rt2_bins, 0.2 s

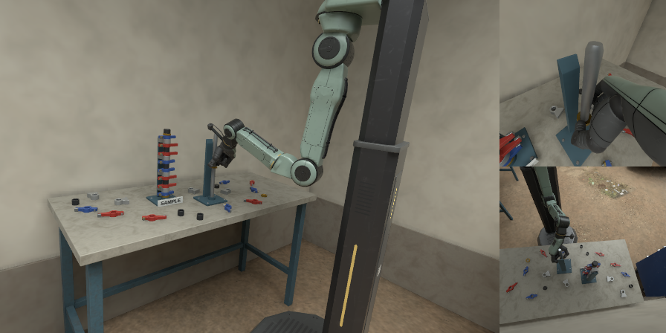R 591 -29 907, 45 21 -87, 30 -95 -8, 15, tips 23 32 129, 23 78 131, 8 53 82, -13 50 73. Base. Camera -264 945 1205, 54 -81 -21, -82 -57 9

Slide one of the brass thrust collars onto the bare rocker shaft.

0 128 128 94 128 128 128 230 128 128 128 128 128 128 128 128 128 128 128 128 128 128 128
